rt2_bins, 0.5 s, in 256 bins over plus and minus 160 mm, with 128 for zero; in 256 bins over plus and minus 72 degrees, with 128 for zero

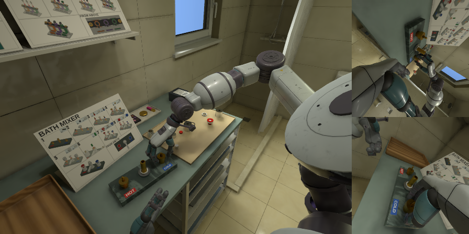R 695 -14 871, 0 -1 -100, 40 92 -1, 43, tips 21 26 154, 34 90 155, 9 90 154. L 503 178 973, 7 -85 52, -45 44 78, 119, tips 21 14 152, 30 -130 154, 6 -130 154. Base. Camera 236 388 1504, 56 -61 -56, -75 -67 -1

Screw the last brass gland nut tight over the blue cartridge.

0 129 126 129 128 128 194 161 128 128 128 128 128 128 128 128 128 128 128 128 128 128 128 0 128 128 128 128 128 128 128 128 128 128 128 128
